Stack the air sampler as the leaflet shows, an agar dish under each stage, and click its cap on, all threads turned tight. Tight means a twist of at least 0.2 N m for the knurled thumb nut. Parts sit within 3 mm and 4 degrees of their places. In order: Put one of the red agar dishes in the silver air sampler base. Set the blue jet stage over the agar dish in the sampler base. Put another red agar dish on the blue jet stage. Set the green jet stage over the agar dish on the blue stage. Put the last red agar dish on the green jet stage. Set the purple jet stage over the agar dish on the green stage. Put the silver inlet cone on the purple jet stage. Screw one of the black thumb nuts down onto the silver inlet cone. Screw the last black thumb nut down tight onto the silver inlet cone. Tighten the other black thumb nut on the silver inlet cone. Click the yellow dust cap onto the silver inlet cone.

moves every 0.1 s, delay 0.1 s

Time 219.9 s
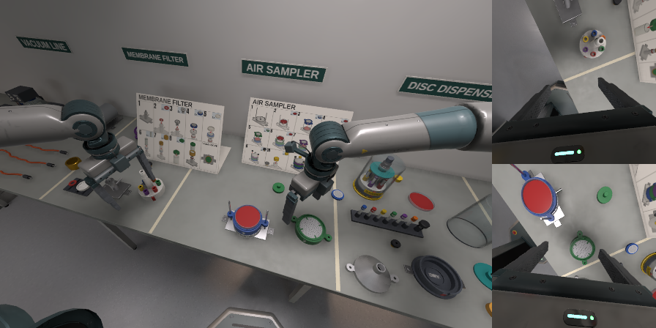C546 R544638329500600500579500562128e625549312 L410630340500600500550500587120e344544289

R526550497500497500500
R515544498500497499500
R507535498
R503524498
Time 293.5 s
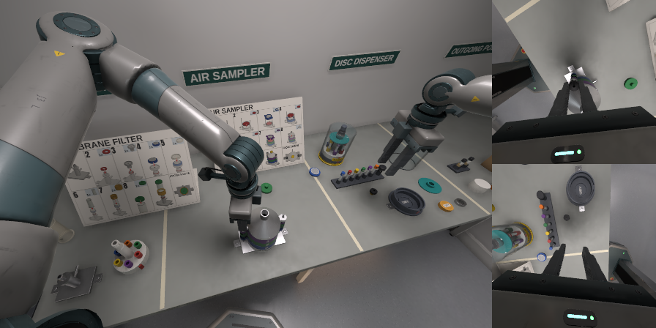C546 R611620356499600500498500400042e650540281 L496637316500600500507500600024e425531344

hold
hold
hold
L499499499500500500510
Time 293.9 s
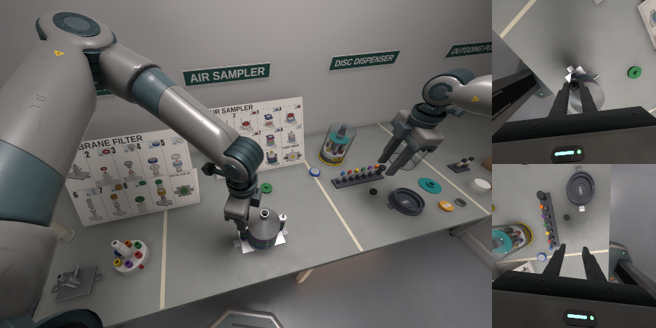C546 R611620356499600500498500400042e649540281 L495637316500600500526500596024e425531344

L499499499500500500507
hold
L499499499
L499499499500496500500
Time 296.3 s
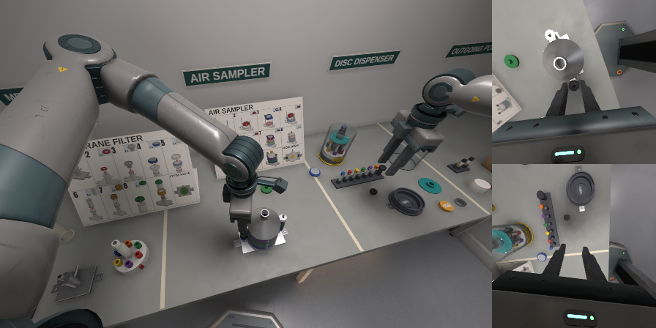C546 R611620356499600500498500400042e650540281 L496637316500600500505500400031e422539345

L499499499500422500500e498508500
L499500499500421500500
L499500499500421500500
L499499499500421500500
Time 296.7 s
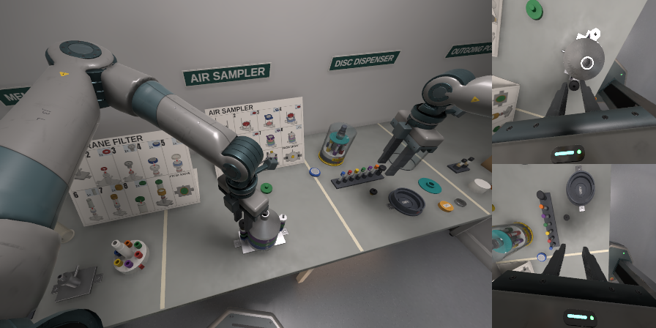C546 R611620356500600500498500400042e650540281 L496636317500600500577500436031e421541345

L499499499500421500500e497508501
L499499499500421500500
L499499499500421500500
L499500499500425500500e499509500
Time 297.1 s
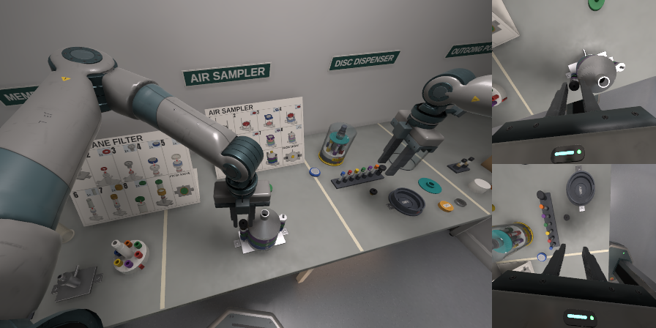C546 R611620356499600500498500400042e650540281 L496637317500600500599500514031e420544345

L499500499500444500500
hold
hold
hold
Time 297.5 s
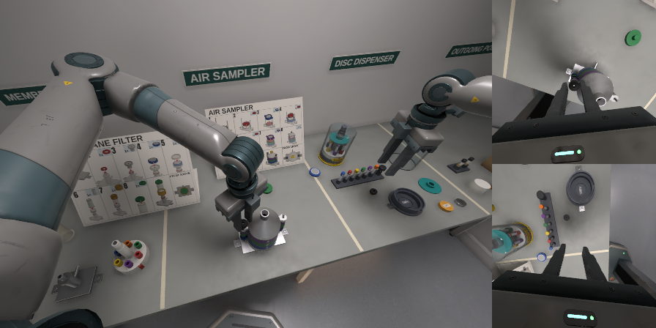C546 R611620356500600500498500400042e650540281 L496637316500600500570500572031e420546345

hold
L499499499
L499499499500500500481
hold
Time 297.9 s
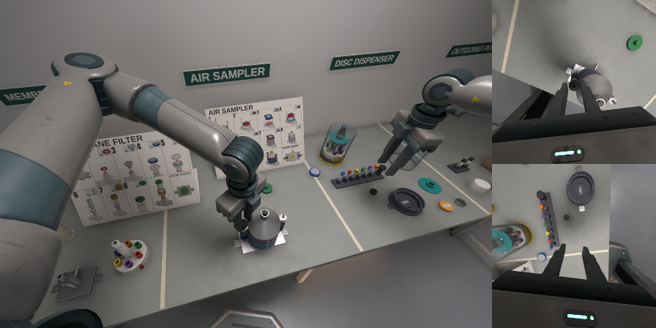C546 R611620356499600500498500400042e650540281 L496637316500600500567500575031e420546345

hold
hold
L499499499500504500500
L499499499500523500500
L499499499500545500500
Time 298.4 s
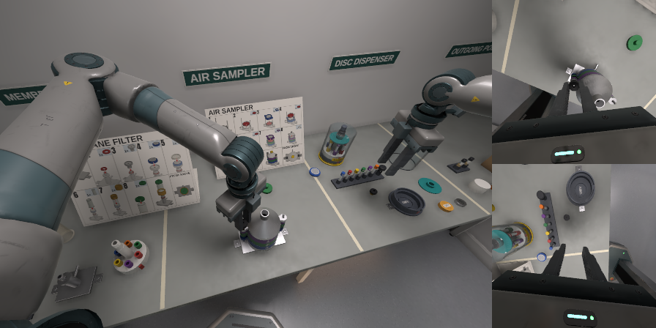C546 R611620356499600500498500400042e650540281 L496637316500600500567500574025e420546345

L499499499500564499500e501492499
L499499499500573499500
L499499499500577499500
L499499499501578500500
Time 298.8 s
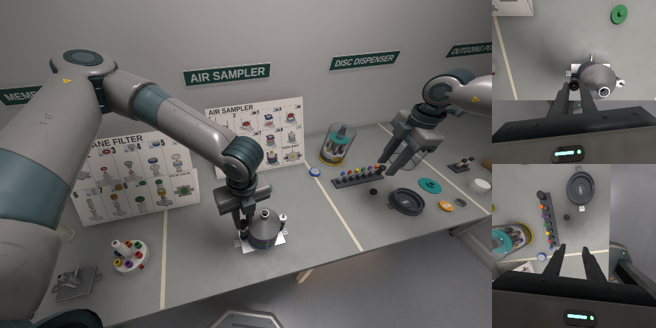C546 R611620356499600500498500400042e650540281 L496637317500600500596500529025e420544345

L499499499501579499500e503492499
L499499499500579499500
L499499499500579499500
L499499499500579500500
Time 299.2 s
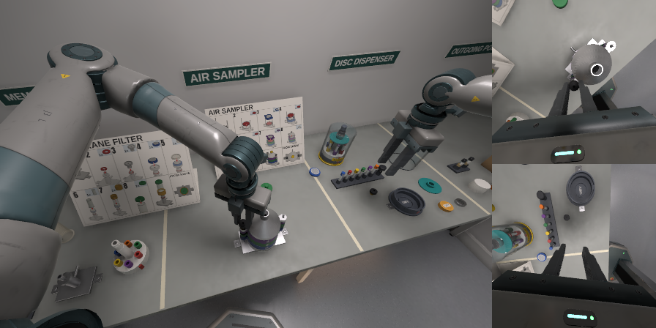C546 R611620356499600500498500400042e650540281 L496637317500600500586500449025e421542345

L498499499500579500500e503492499
L498499499500579500500
L498499499500579499500
L498499499500579499500e500492499
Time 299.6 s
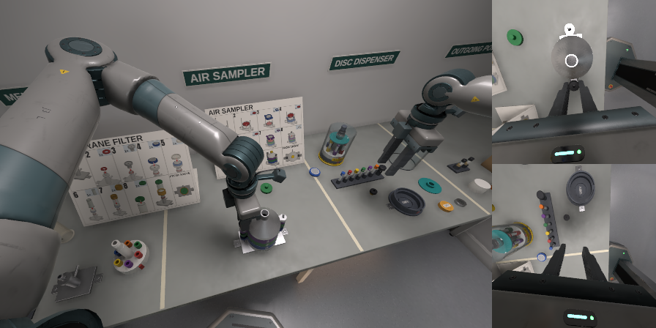C546 R611620356500600500498500400042e650540281 L496637316500600500520500402025e422539345

L498499499500578500500
L498499499500578500500
L498499499500578500500
L498499499500579500500
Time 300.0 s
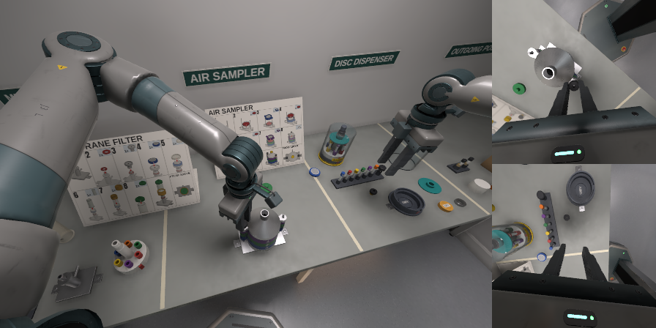C546 R611620356499600500498500400042e650540281 L496637316500600500442500419025e422537345

L498498499500579500500e504492499
L498498499500579500500
L498498499501579500500
L499498499501579500500
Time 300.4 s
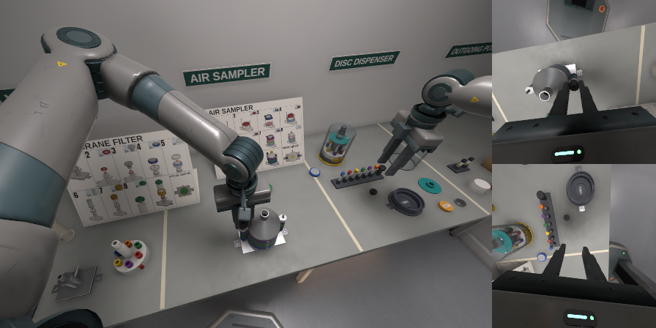C546 R611620356499600500498500400042e649540281 L496637316500600499401500488025e423535344

L499498499501579500500e505492499
L499498499500579500500
L499498499500579500500
L499498499500579500500e502493499
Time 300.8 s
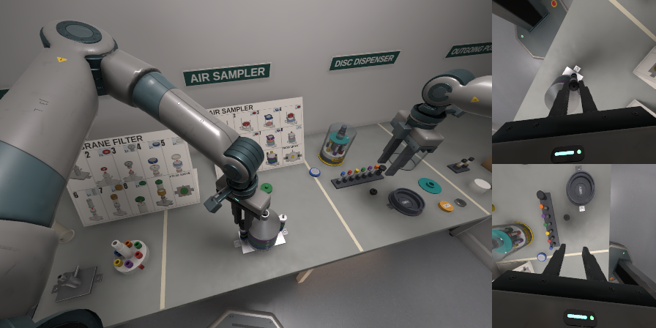C546 R611620356500600500498500400042e650540281 L496637316500600500425500566025e425533344

L499498499500579500500
L499498499500575500500
L499498499500556500500
hold
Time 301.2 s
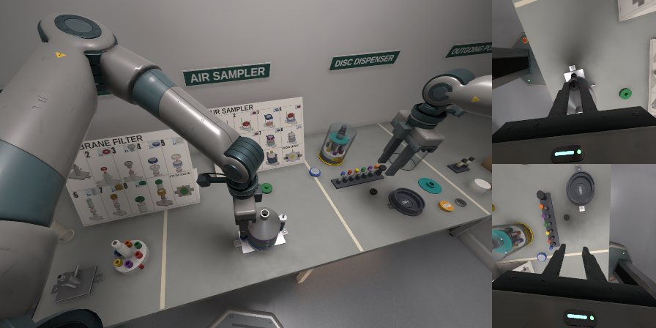C546 R611620356499600500498500400042e650540281 L496637316499600500497500600025e425531344

L499498499500515500500
hold
hold
hold
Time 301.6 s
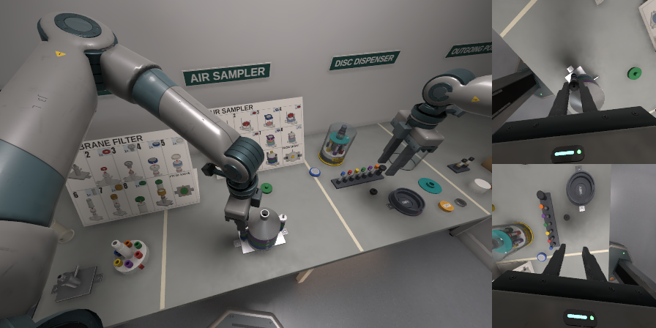C546 R611620356499600500498500400042e650540281 L496637316499600500526500597025e426531344

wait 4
L499497499
hold
hold
L499497499500500499510
L499497499500500499507
hold
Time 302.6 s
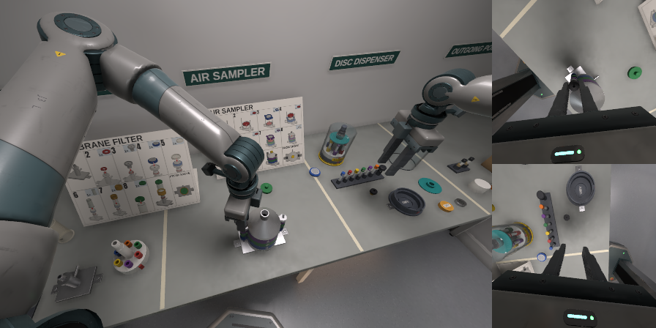C546 R611620356499600500498500400042e650540281 L496637316499600500526500597026e426531344

L499499499500500500500
L499500499500496500500
L499500499500477500500e502500500
L499499499500454500500
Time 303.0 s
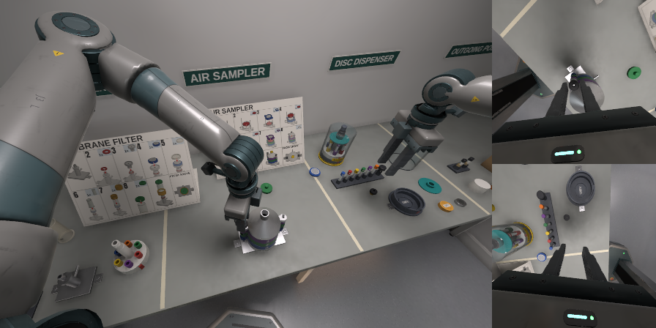C546 R611620356499600500498500400042e650540281 L496636317500600500524500597032e425531344

L499499499500436500500
L499499499500427500500
L499500499500423500500e498506501
L499499499500422500500
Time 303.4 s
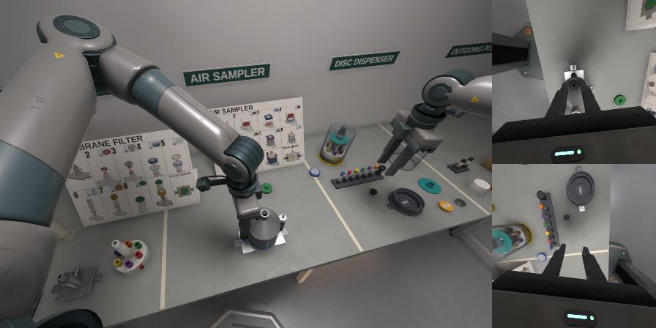C546 R611620356499600500498500400042e650540281 L496636317500600500462500593032e425532344

L499499499500421500500
L499499499500421500500
L499499499500421500500e496506501
L499500499500421500500
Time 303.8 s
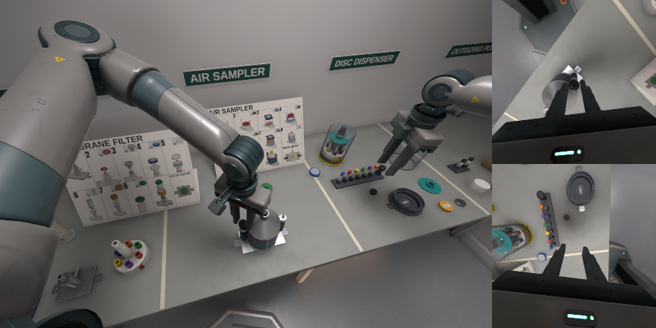C546 R611620356499600500498500400042e650540281 L496636316500600500406500534032e424533344

L499499499500421500500
L499500498500421500500e497506501
L499499499500421500500
L499499499500421500500
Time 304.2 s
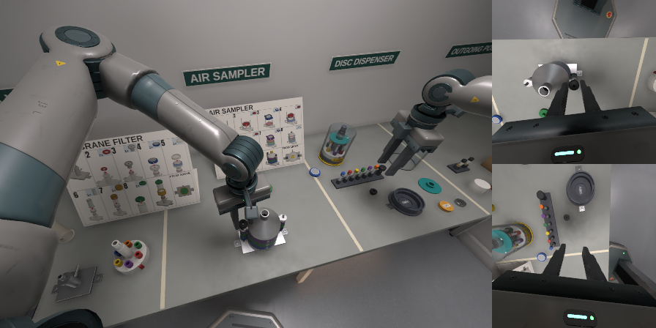C546 R611620356499600500498500400042e650540281 L496636316500600500411500454032e423535344

L499499499500421500500
L499500499500422500500e497507501
L499500499500422500500
L499499499499421500500
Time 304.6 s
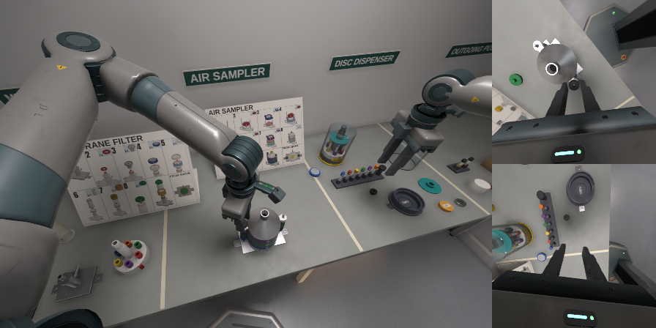C546 R611620356499600500498500400042e650540281 L496636316500600500474500403032e422537345

L499499499499421500500e498507500
L498499499499421500500
L498499499500421500500
L499499499500421500500
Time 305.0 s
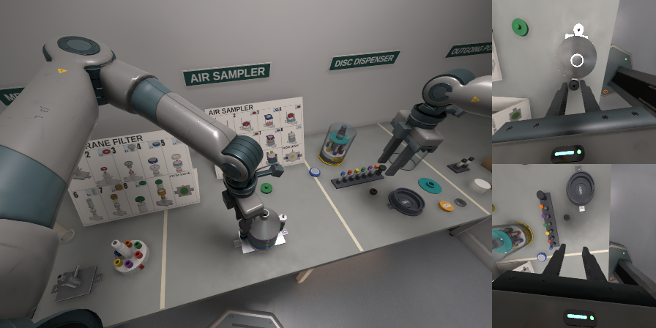C546 R611620356499600500498500400042e650540281 L496636316500600500554500416032e421539345

L499499499500421500500e500507500
L499500499500421500500
L499500499500421500500
L499500499500421500500
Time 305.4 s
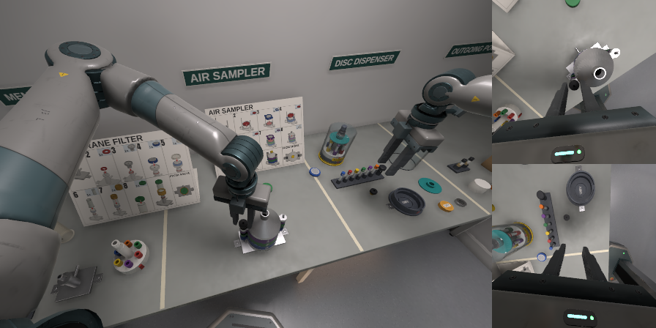C546 R611620356499600500498500400042e650540281 L496636317500600500599500484032e421541345

L499499499500421500500e497508501
L499499499500425500500
L499499499500444500500
hold
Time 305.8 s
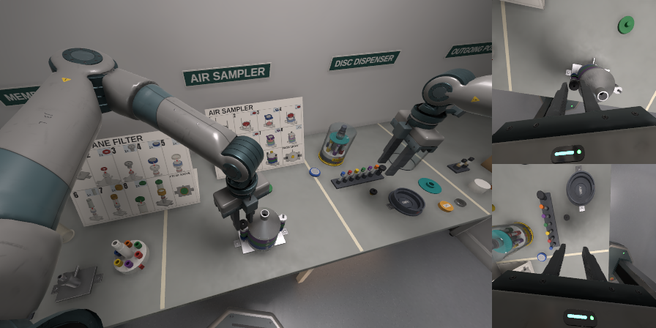C546 R611620356499600500498500400042e650540281 L496636316500600500580500561032e420544345

hold
hold
hold
hold
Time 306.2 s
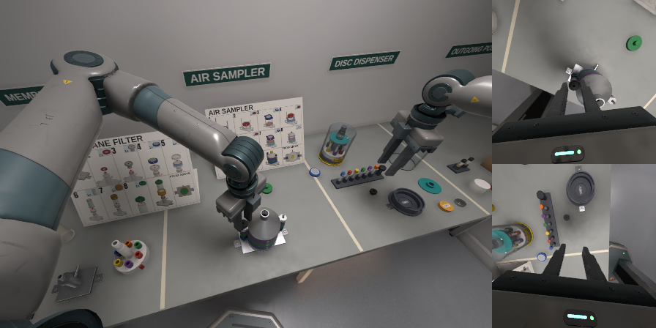C546 R611620356499600500498500400042e650540281 L496636317500600500566500575032e420545345

L499500499500500500481
hold
hold
hold
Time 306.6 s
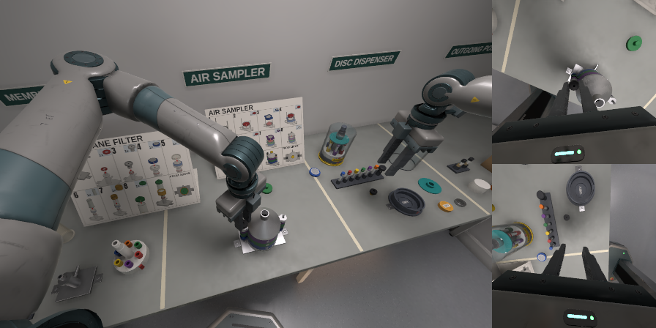C546 R611620356500600500498500400042e650540281 L496636317500600500566500575025e420545345

L499499499500504500500
L499499499500523500500
L499499499500546500500e500494500
L499499499500564500500
L499499499500573500500
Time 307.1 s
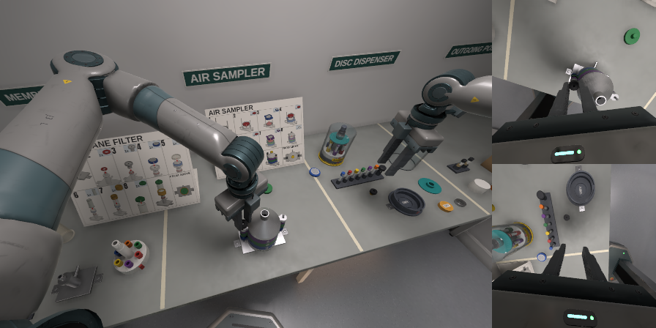C546 R611620356499600500498500400042e650540281 L496636317500600500578500562025e420545345

L499499499500577500500e503492499
L499499499500578500500
L499499499500579500500
L499499499500579500500e501492500
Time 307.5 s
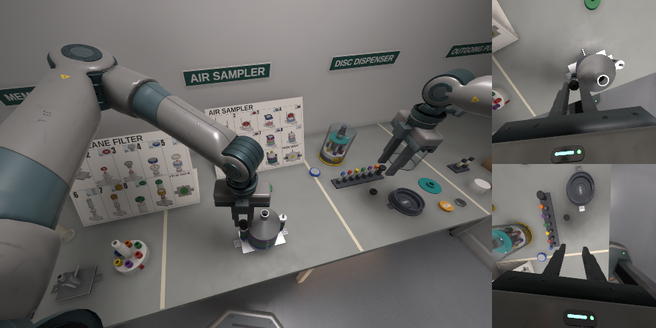C546 R611620356500600500498500400042e650540281 L496636317500600500599500489025e421542345

L499499499500579499500
L499499499500579499500
L499499499500579500500e503492499
L499499499500579500500
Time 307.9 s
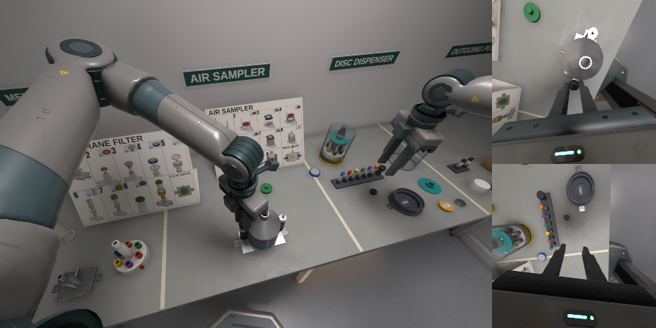C546 R611620356499600500498500400042e650540281 L496637317500600500567500425025e421540345

L499499499500579500500
L499499499500579500500e501493500
L498499499500579500500
L498499499500579500500
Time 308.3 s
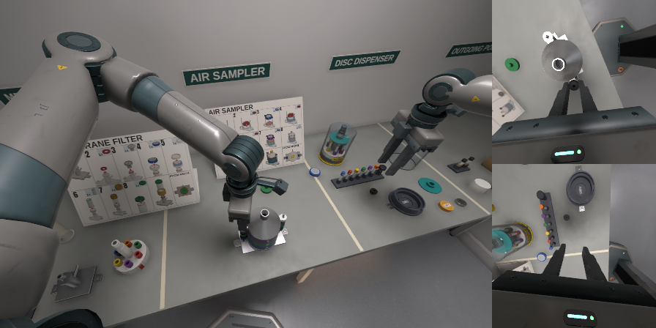C546 R611620356500600500498500400042e650540281 L496636316500600500490500401025e422537345

L498499499500579500500e502493499
L499499499500579500500
L499499499500579500500
L499499499500579500500e504493499
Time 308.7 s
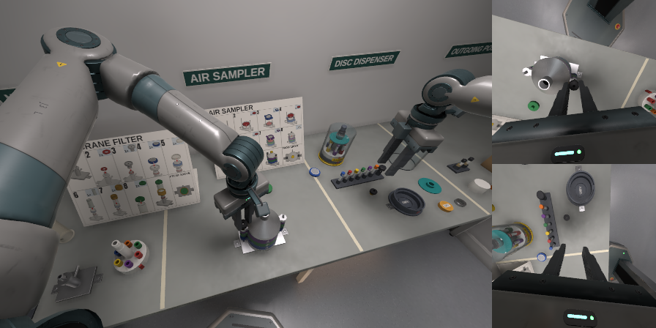C546 R611620356499600500498500400042e650540281 L496636316500600500419500441025e423536344

L499499499500579500500
L499499499500579500500
L499499499500579500500e501494500
L499499499500579500500
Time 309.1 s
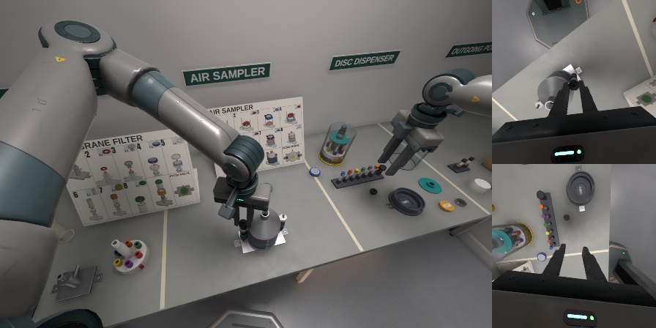C546 R611620356500600500498500400042e650540281 L496636316500600500405500530025e424533344

L499499499500579500500
L499499499500579500500e503492499
L499499499500579499500
L499499499500575499500
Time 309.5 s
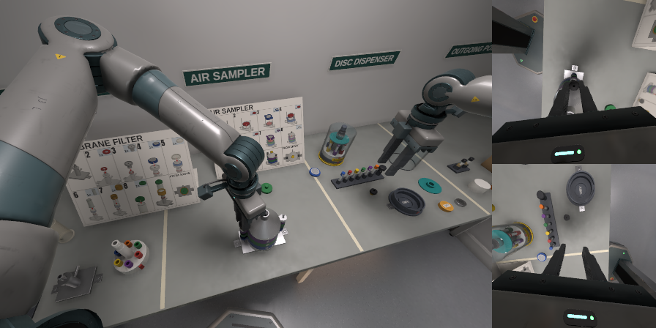C546 R611620356499600500498500400042e650540281 L496636316499600500449500586025e425532344

L499499499500556500500
L499499499500533500500
L499499499500515500500
hold
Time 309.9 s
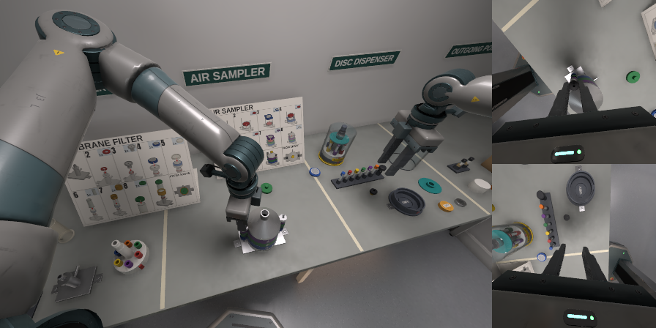C546 R611620356500600500498500400042e650540281 L496636316500600500519500598025e426530344

hold
hold
hold
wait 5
L499500499500500500510
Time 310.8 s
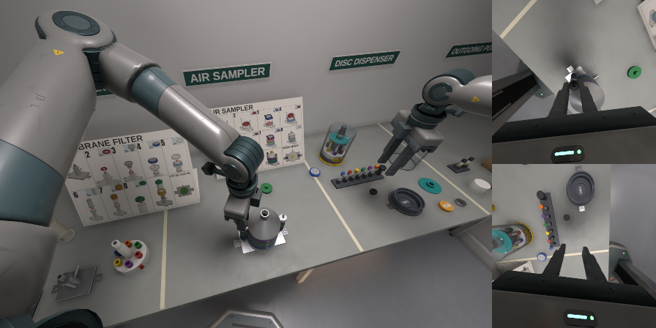C546 R611620356499600500498500400042e650540281 L496636316500600500527500596025e426530344

L499500499500500500507
hold
hold
R502503501500497500508 L499494499500499500500
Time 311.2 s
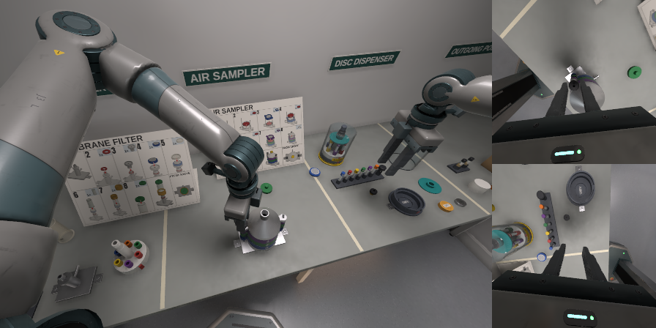C546 R611620356499600500498500400042e650540281 L496637317500600500527500596032e426530344

R506511503500491500500 L499483499500498500500
R514522508500482500500 L491473501500495500500
R521534511500472500500 L477465504500489500500
R527544515500464499500 L459468507500483500500e446476483
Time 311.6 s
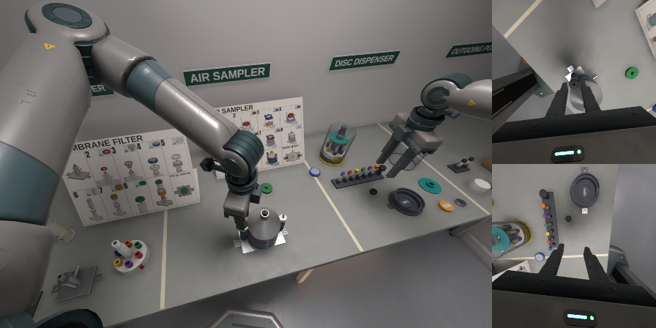C546 R614624358499600499509499400050e650542281 L495632317500600500524500597032e424528343

R530552518501458499500 L442476511500479500500e430483477
R530556518501456499500 L431487512500476500500e420492473
R528558516501456500500 L425496513500475500500e416502468
R523556513501459500500 L424501512500475500500e416509464
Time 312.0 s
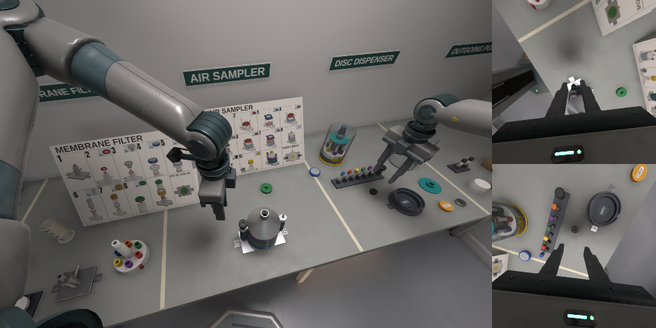C546 R623640363499600499549500413050e648549285 L478625320500600500502500600032e406522337

R518551509501463500500 L423504511500475500500e417512458
R511542506501471499500 L423505510500475501500e418515453
R505533503501481499500 L422505508500475501500e420525447
R502522501 L422506507500475501500e422534442
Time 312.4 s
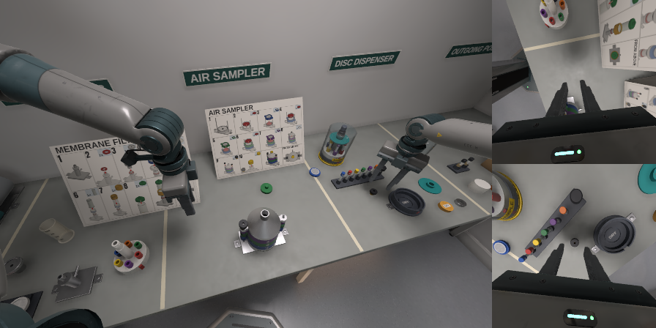C546 R629656367499600499578500437050e646557288 L455626324500600500476500597032e380525324

L421505506500475501500e427534436
R500505499 L423506505500476501500e433536433
L425505503500476501500e441536431
L431505502500478501500
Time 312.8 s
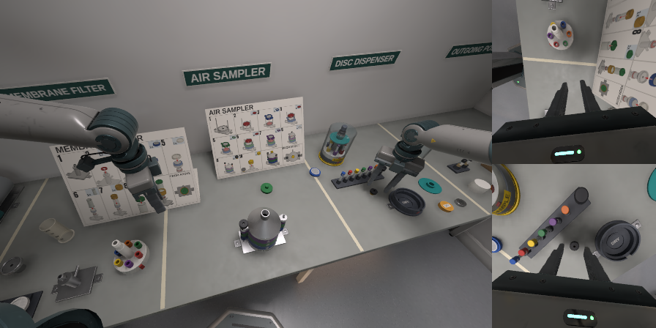C546 R629660367500600500581500442050e646560289 L434627326500600500454500589032e356534305

L439504502500480501500
L450504501500484501500
R500499499 L461502501500488501500
L474501500500492501500
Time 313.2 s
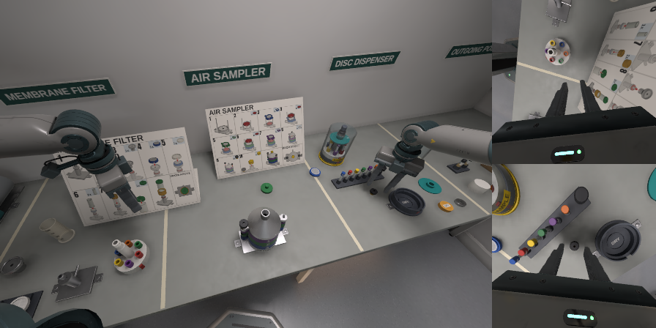C546 R629660367500600500581500442050e646560290 L413629327500600500434501575032e343544286

L485500500
hold
hold
hold
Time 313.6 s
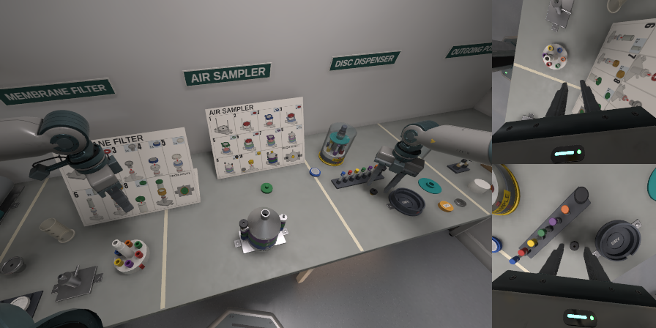C546 R629660367500600500581500442050e646560290 L408629328500600500431500572032e340547280

hold
hold
hold
L501499499
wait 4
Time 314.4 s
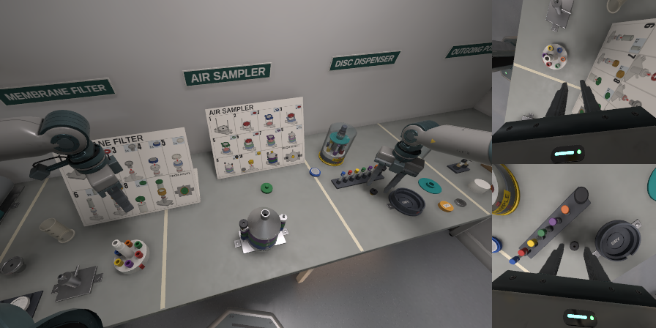C546 R629660367500600500581500442050e646560290 L408629328500600500431500572032e340546280

R500507499
R501515499
R501520499
R501520499
R500514498
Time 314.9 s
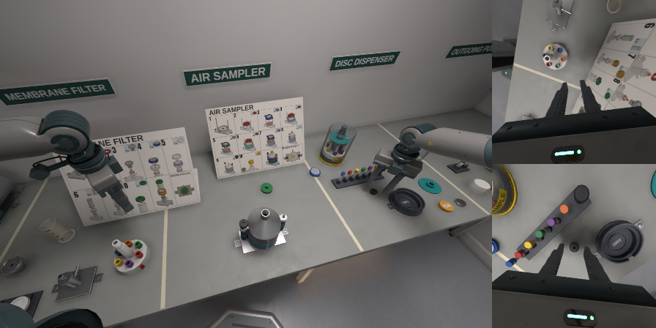C546 R630664367500600500581500442050e645562290 L408629328500600500431500572032e340546280

hold
hold
hold
R500500499
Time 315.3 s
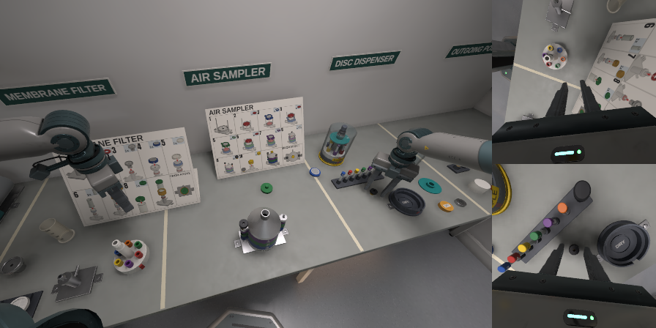C546 R629667367500600500581500442050e645564291 L408629328500600500431500572032e340546280

hold
R500500499500500500462
R500499499
hold
hold
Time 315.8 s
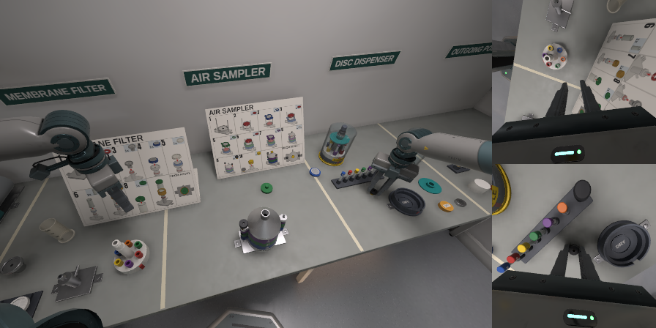C546 R630668367500600500581500442025e644564291 L408629328500600500431500572032e340546280

R500497499
R500488499500498500500
R498477498500496500500
R488464495500488500500
R476456490500480500500e506475493
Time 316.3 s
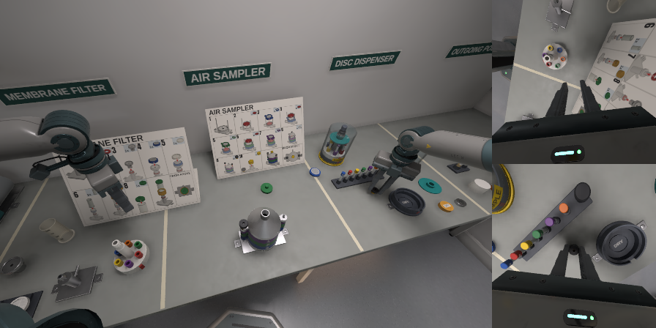C546 R629664367500600500583500444025e645563290 L408629328500600500431500572032e340546280

R460455484500473500500
R449458478500469500500
R439465475499467500500
R434470473499466500500 L500500499
